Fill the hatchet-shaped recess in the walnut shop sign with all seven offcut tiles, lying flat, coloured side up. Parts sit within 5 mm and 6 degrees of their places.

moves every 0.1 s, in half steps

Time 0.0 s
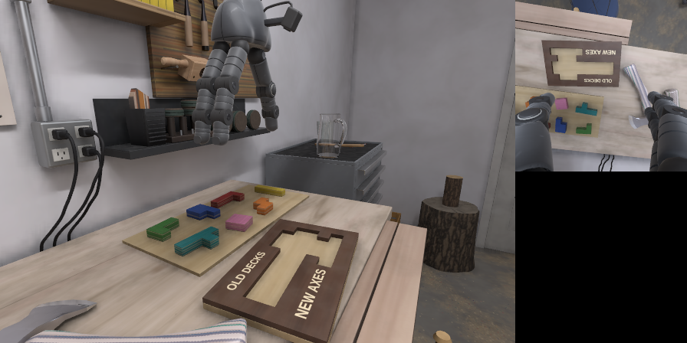C514 R496512361500600500453500412152t500408677i515590678m485590678e578400431

R500498497t500501500i500499500m500499500
R501502504500496500500t500509500i500491500m500491500e504494499
R503510516500490500500t500512500i500488500m500488500e510490502
R506520532500482500500t500511499i500489499m500489499
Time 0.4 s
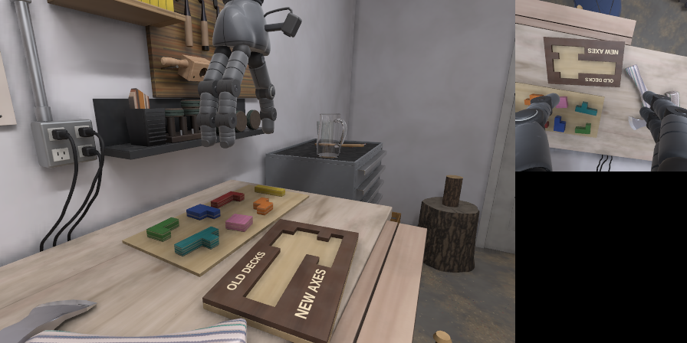C514 R497513364500600500458500409139t500419677i515580679m485580679e579399431

R507534552500474500500t500508499i500490499m500490499
R505542567500466500500t500506500i500489500m500489500
R506546574500462500500t500506500i500488500m500488500
R507546573501460502500t500506500i500488500m500488500e520516538
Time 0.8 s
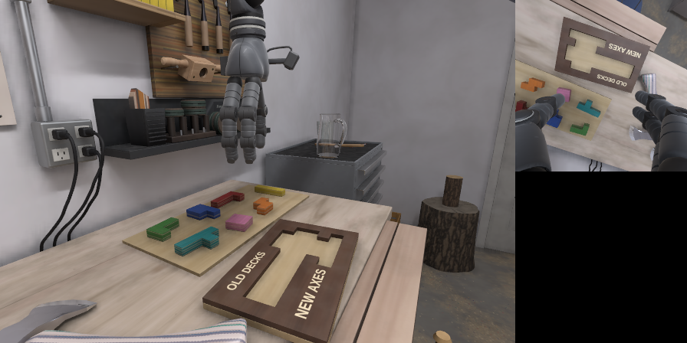C514 R498523379500600500483500402116t500427677i515566678m485566678e582402439

R507548573501460502500t500507500i500488500m500488500e519514534
R508546574501460502500t500508500i500488500m500488500e517516535
R508546574500460500500t500509500i500488500m500488500e517520535
R507548576500460500500t500509500i500495500m500495500e516522534
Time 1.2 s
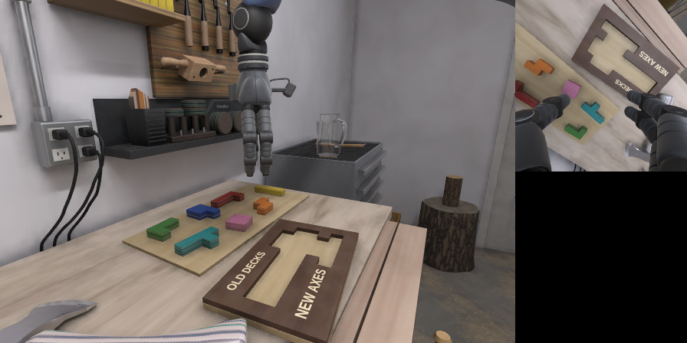C514 R499534396500600500514500401092t500437677i515552678m485552678e587405447

R505550577501460502500t500509500i500495500m500495500e514524532
R505548577501460502500t500509500i500496500m500496500e513522531
R507548576501460502500t500510500e511534538
R507546573501460502500t500501500i500497500m500497500e513558555
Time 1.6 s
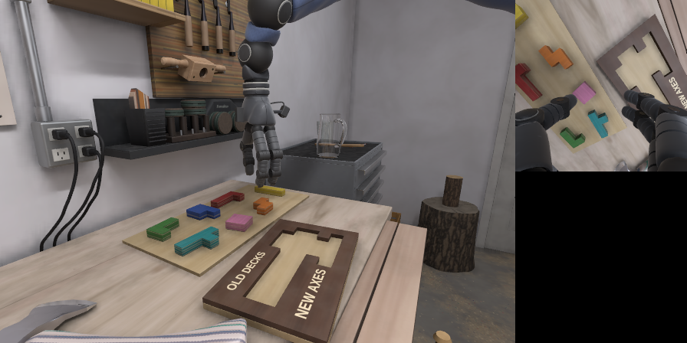C514 R500545413500600500543500410077t500448677i515548678m485548678e591410454

R508548574500460500500t500511499i500489499m500489499e513564555
R508548577500462500500t500503500i500498500m500498500e516566552
R507548576501462502500t500513498i500493499m500493499e516560547
R507546573501460502500t500499500i500505500m500505500e516564547
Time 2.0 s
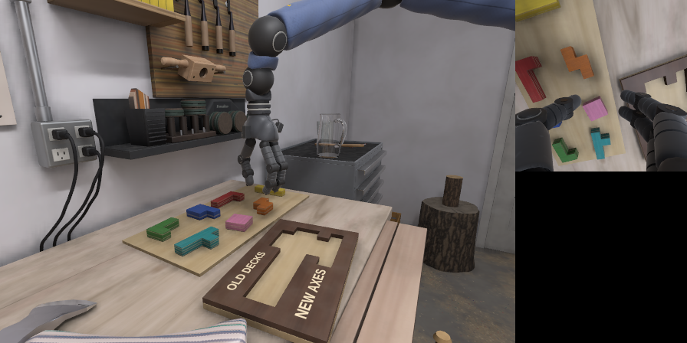C514 R502557431500600499568499427062t500457676i515541677m485541677e595423466

R507546576503460500500e515562542
R507546570501462502500e516558537
R506540563501466502500e516558534
R505528549501474502500t500499500e510542523
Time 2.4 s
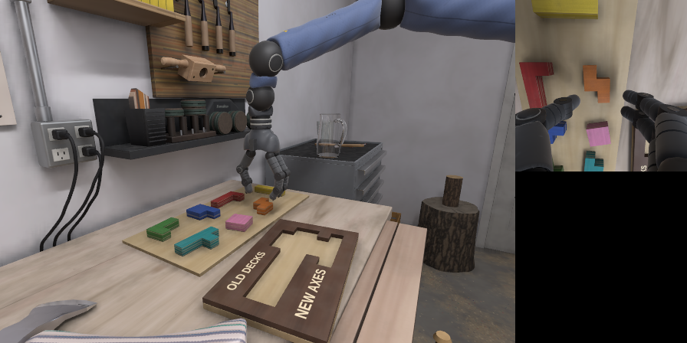C514 R503566446500600499585499448072t500452676i515546678m485546678e599435474

R503518529501484502500
R502506512503492500500
hold
hold
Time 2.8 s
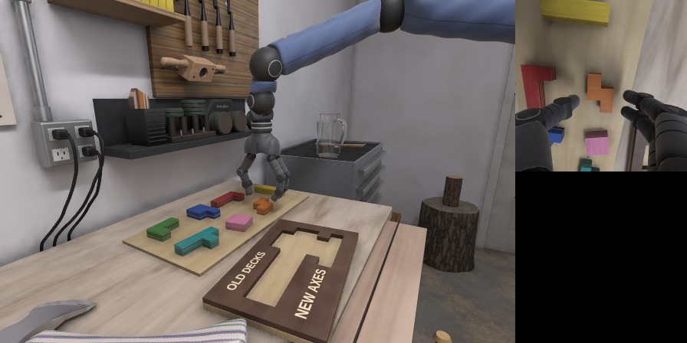C514 R503568449500600500588500453072t500452676i515546678m485546678e600437476

hold
hold
R502496496
R500494494
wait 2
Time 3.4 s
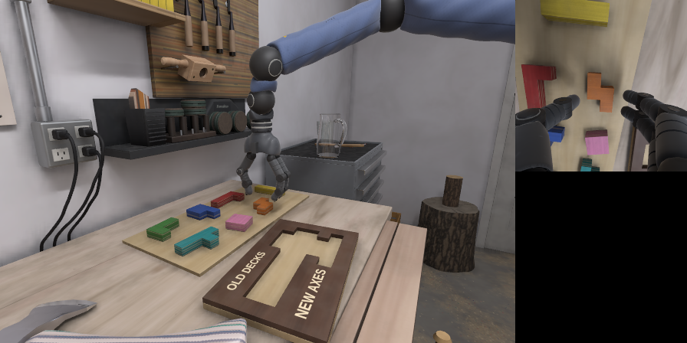C514 R503568449500600500588500452072t500452676i515546678m485546678e600437476

hold
R499518496t500505500i500495500m500495500
R498536494
R499536496502500499500t500505500
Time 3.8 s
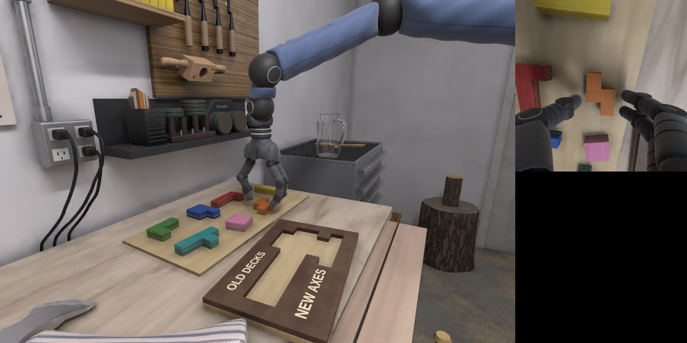C514 R503573448501600500588500452064t500456676i515543678m485543678e598439476

R500520497t500505500i500495500m500495500
R503508497t500505500
R503500497t500505500i500496500m500496500
Rt500505500i500496500m500496500
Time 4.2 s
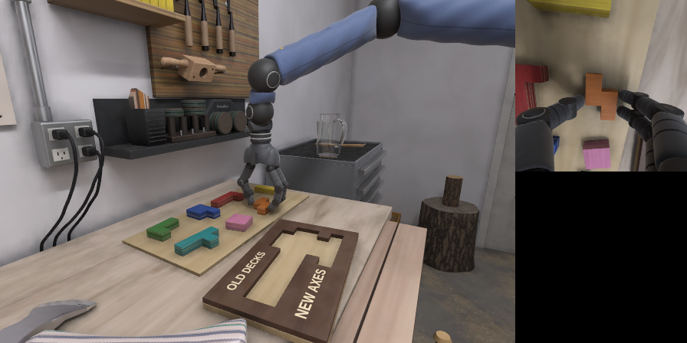C514 R503575448501600501588500452055t500461676i515538678m485538678e597441476

Rt500505500i500496500m500496500
Rt500499500i500496500m500496500
Rt500503499i500498500m500498500
Rt500509498i500494499m500494499
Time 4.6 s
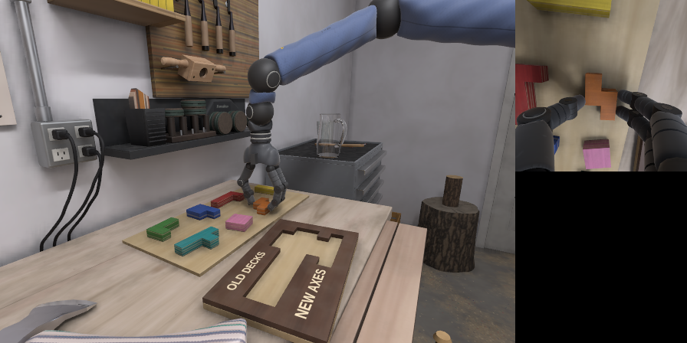C514 R503575448501600501588500452052t500463676i515536678m485537678e597441475

Rt500516496i500491498m500491498
Rt500516496i500490498m500490498
Ri500489498m500488498
R502486496i500488498
R503474495500502500500
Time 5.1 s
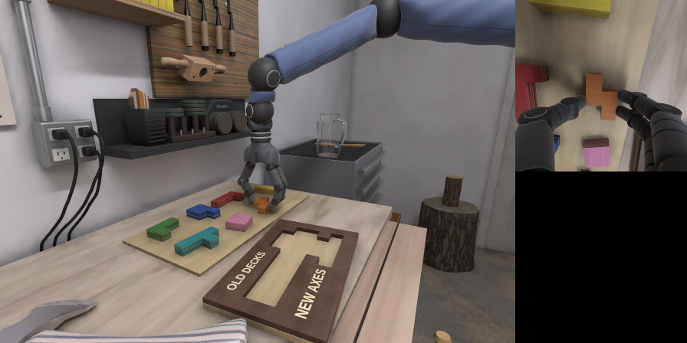C514 R503574448501600501588500452050t500464676i515536678m485536678e597441476

R507462484500514500500
R514458464500528500500
R523462441500550500500
R533470425500568500500
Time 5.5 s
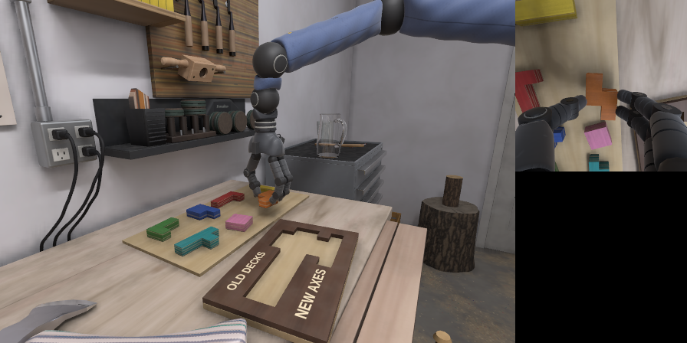C514 R507566439500600501570500429050t500464676i515536678m485536678e600439477

R535482418500574500500
R535492418500576500500
R535498418499576498500
R533498419499574498500
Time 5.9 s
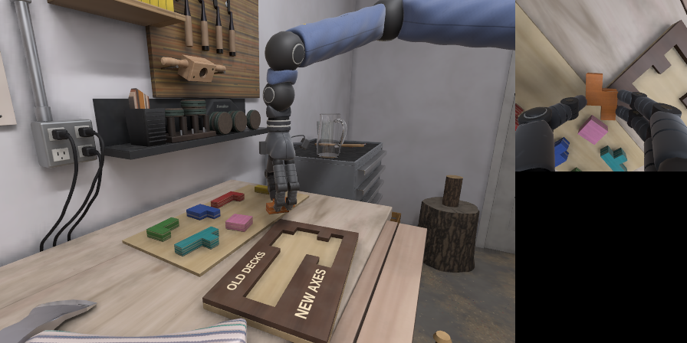C514 R514565422500600501521501402050t500464676i515536678m485536678e600443478

R535498420499574498500e484516493
R535502420499572498500
R532504423499570498500
R525506440499556498500e480506488
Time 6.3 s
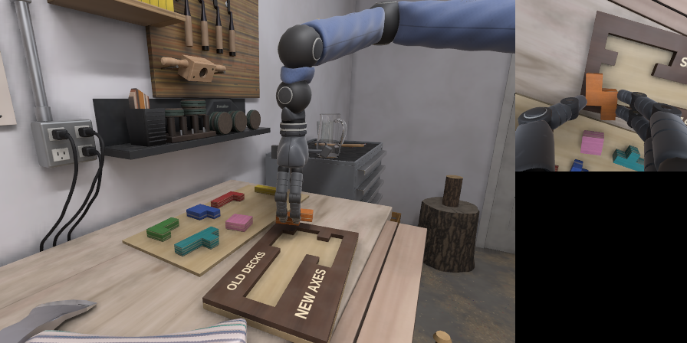C514 R521566405500600500469500405050t500464676i515536678m485536678e596446476

R516508460500536500500e486478483
R509504479500518500500e492480488
hold
hold
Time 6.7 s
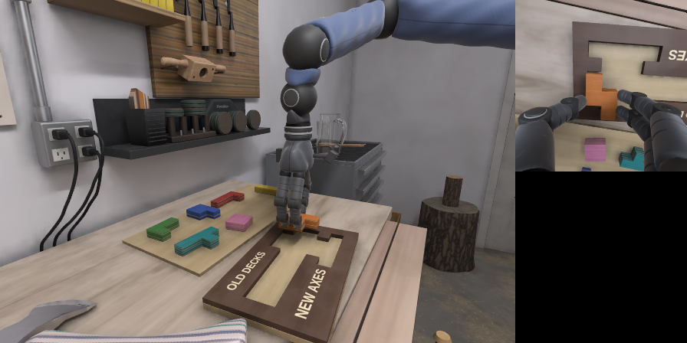C514 R523567402500600500457500410050t500464676i515536678m485536678e593442473

hold
R502506499497500500500
R503514500
R503514500497500500500
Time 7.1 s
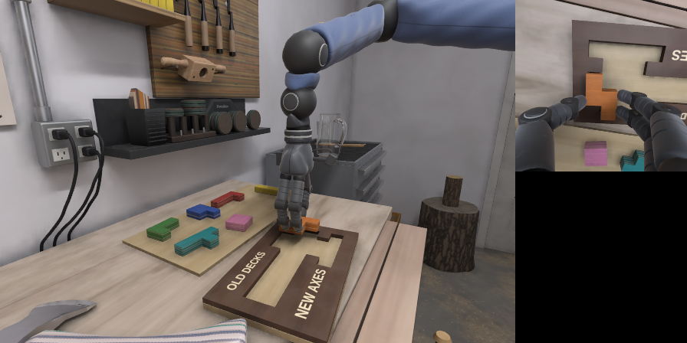C514 R523570402500600499457499410050t500464676i515536678m485536678e594444474

R500510497
R500510497
R502510499
R501508502
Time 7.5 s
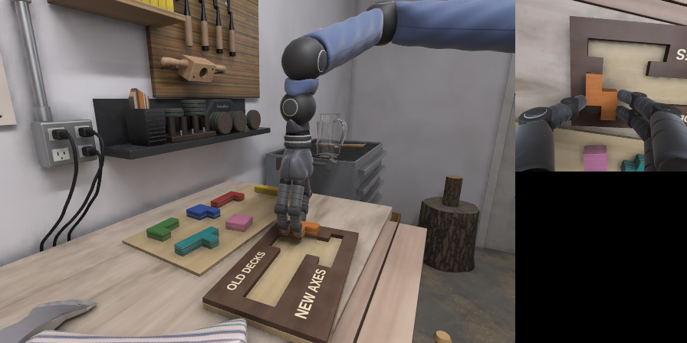C514 R523572402500600498457499409050t500464676i515536678m485536678e594446475

R501506502500502500500
hold
R502500499
hold
hold
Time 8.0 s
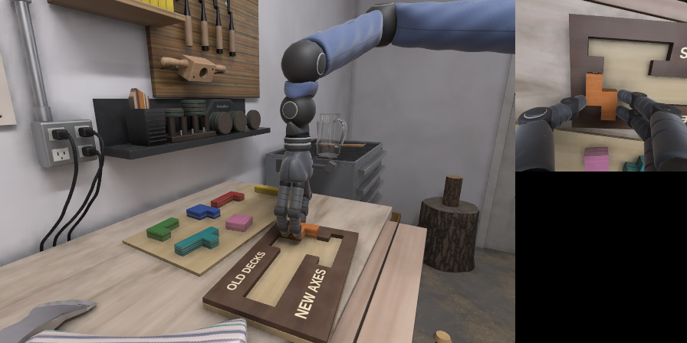C514 R523573403500600498457498410050t500464676i515536678m485536678e594448475

Rt500511498i500491498m500491498
R502500499t500504499i500497499m500497499
Rt500499500i500501500m500501500
Rt500498500i500502500m500502500
Rt500496500i500503500m500503500
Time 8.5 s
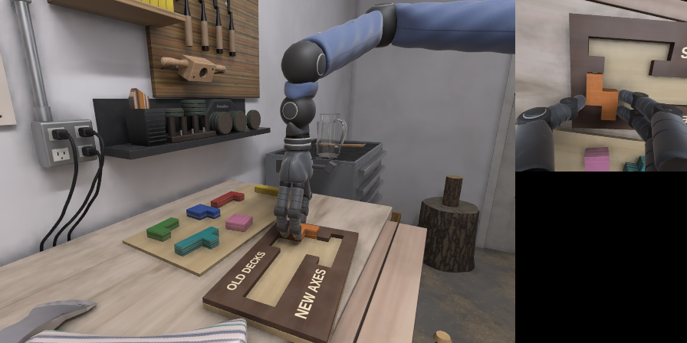C514 R523574403500600498457498410054t500462676i515539678m485539678e594448475

R500494497t500496500i500504500m500504500
R502482496t500488500i500509500m500509500
R499468498t500491500i500507500m500507500
R485468505e500480494
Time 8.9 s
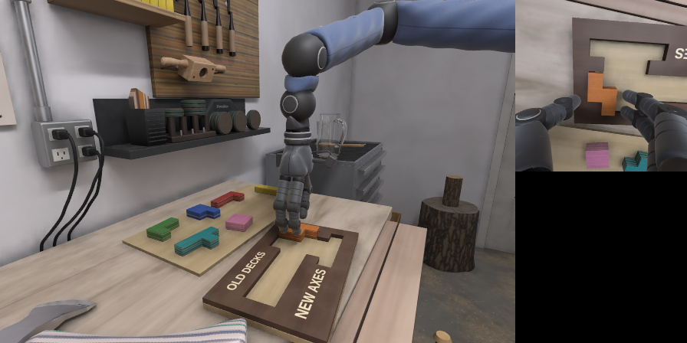C514 R523569403500600498457498410072t500452676i515546678m485546678e595446475

R468474512502498499500
R443484522502494499500
R422494532501492502500
R409498541501494502500e465504475
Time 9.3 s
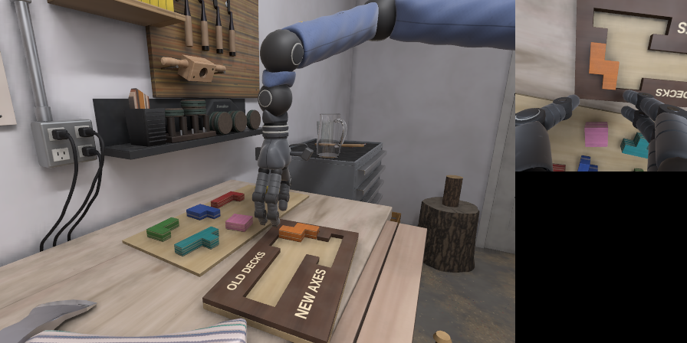C514 R509567410501600499460499408073t500452676i515547678m485547678e591444472

R404498545501494502500e459502467
R410500540501492502500e459506467
R424504534501494502500e461510470
R446506523501496502500e471510478
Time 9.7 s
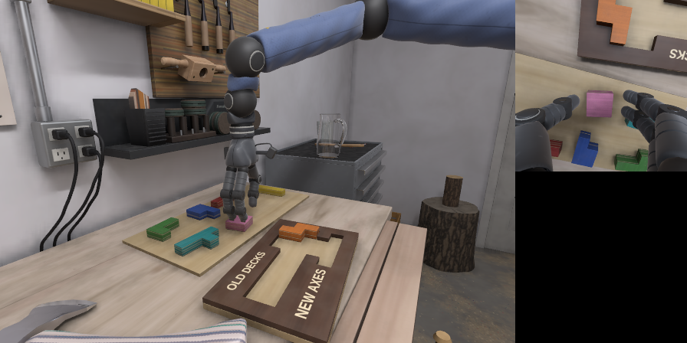C514 R490568419502600499465499406073t500452676i515547678m485547678e582444465

R468506512e481512487
R488504505e490512495
R497500500e496508498
Re497506500
